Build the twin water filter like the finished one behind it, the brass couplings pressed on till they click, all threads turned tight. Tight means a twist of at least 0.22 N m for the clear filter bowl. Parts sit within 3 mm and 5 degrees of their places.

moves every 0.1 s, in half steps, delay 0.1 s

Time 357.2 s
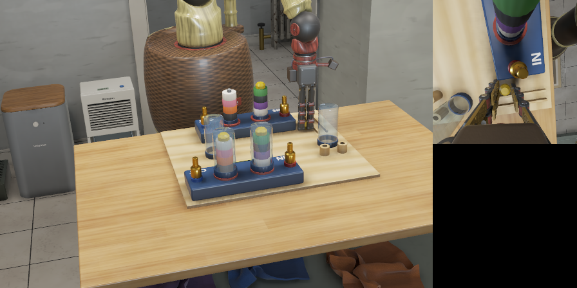C526 R556684666500600500491500600026e524532719

hold
hold
hold
hold
R504470501
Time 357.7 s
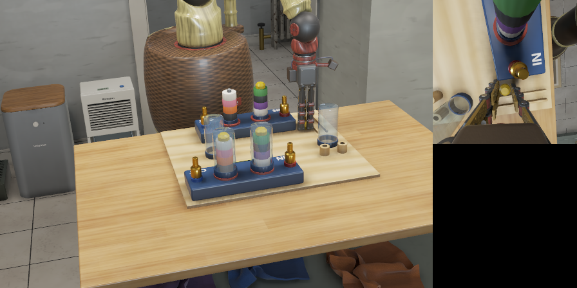C526 R555684666500600500491500600026e524532719

R502436500500498500500
R492408498500486500500
R478402497501474502500
R465400492501466502500
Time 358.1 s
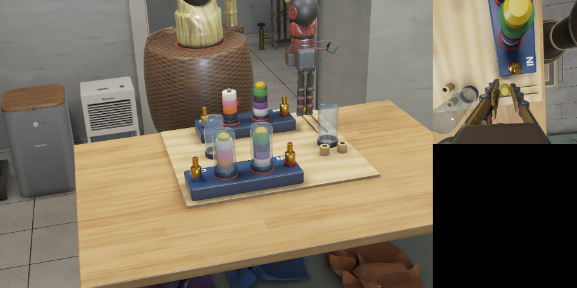C526 R554670665500600499485501599026e520525724

R451408488501462502500
R435420486501460502500
R423430486501460502500
R412446483501460502500
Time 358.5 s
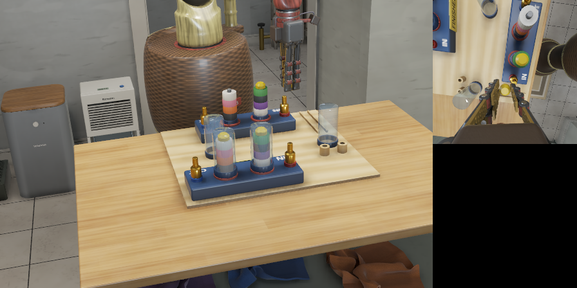C526 R542650663501600499459501591026e509515733

R404464481501460502500
R397486481501460502500
R396502481501460504500
R406512481501462504500
